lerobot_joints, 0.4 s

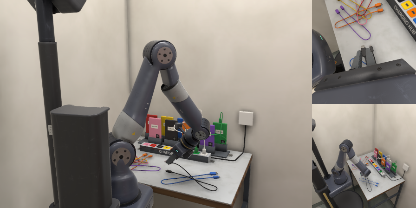R joints 52 31 113 39 64 31, 322 -133 75, 25 60 -76, 94 -34 4, 15. Torso joints 494. Base. Camera -804 -391 590, 94 27 -22, 27 -96 -1
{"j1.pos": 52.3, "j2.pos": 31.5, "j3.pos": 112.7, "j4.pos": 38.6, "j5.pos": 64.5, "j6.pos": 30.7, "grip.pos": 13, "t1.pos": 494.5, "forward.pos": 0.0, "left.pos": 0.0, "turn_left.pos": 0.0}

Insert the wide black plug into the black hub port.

{"j1.pos": 54.7, "j2.pos": 17.8, "j3.pos": 105.7, "j4.pos": 31.2, "j5.pos": 74.3, "j6.pos": 27.6, "grip.pos": 0, "t1.pos": 494.5, "forward.pos": -0.1, "left.pos": -0.1, "turn_left.pos": 0.0}
